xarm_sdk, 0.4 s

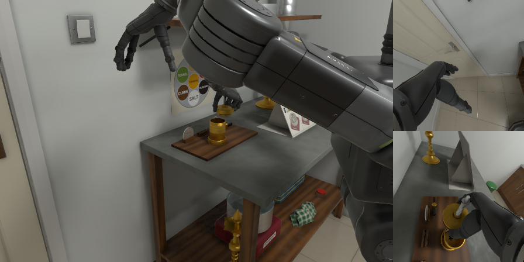R 426 -474 154, 20 -29 -93, -83 -56 0, 71, tips 14 5 125, 23 92 126, 6 91 125, -10 42 56, -22 42 51. L 532 31 410, 0 0 -100, -100 0 0, 96, tips 15 12 123, 21 -106 124, 4 -106 125, -13 -107 122, -28 -104 102. Base. Camera 251 674 530, 23 -89 -38, -97 -25 0
right.set_servo_cartesian([425.6, -474.4, 154.0, -179.7, -20.8, -55.8])
right.set_gripper_position(628)
right.move_thumb(14.2, 5.5, 124.8)
right.move_index(23.3, 91.7, 125.8)
right.move_middle(5.6, 91.1, 125.2)
right.move_ring(-10.1, 42.1, 56.2)
right.move_little(-21.9, 41.7, 51.0)
left.set_servo_cartesian([531.8, 31.2, 409.7, 179.9, 0.1, -89.9])
left.set_gripper_position(850)
left.move_thumb(15.1, 12.0, 123.1)
left.move_index(21.1, -105.7, 124.2)
left.move_middle(4.0, -106.2, 125.3)
left.move_ring(-12.5, -106.9, 121.5)
left.move_little(-28.1, -104.4, 102.2)
base.move(0.0, 0.0, 0.0)

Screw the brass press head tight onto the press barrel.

right.set_servo_cartesian([448.3, -436.2, 146.1, -179.5, -20.6, -45.9])
right.set_gripper_position(499)
right.move_thumb(15.8, 31.0, 122.8)
right.move_index(22.5, 80.5, 126.1)
right.move_middle(5.9, 77.8, 123.2)
right.move_ring(-10.6, 41.6, 56.8)
right.move_little(-21.6, 41.7, 50.9)
left.set_servo_cartesian([531.8, 31.5, 409.6, 179.9, 0.1, -89.9])
base.move(0.1, 0.1, 0.0)
